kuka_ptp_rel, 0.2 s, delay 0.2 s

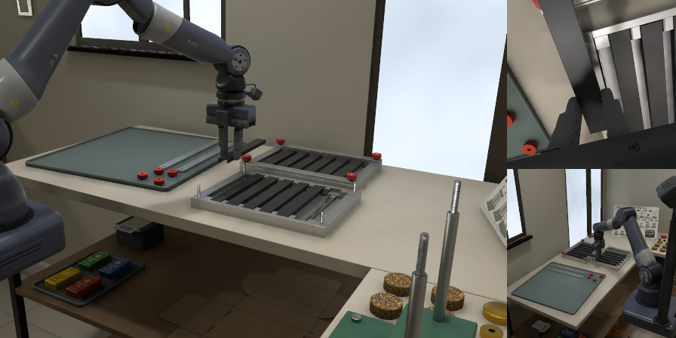R joints 28 47 67 0 66 -30, 539 -250 84, -1 0 -100, 4 -100 0, 25. Torso joints 511. Base. Camera -505 -889 445, 83 46 -31, 49 -87 1

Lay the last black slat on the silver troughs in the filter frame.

PTP_REL {A1 4.95, A2 1.47, A3 -2.78, A4 0.08, A5 1.29, A6 -4.59}
GRIP(0.4)
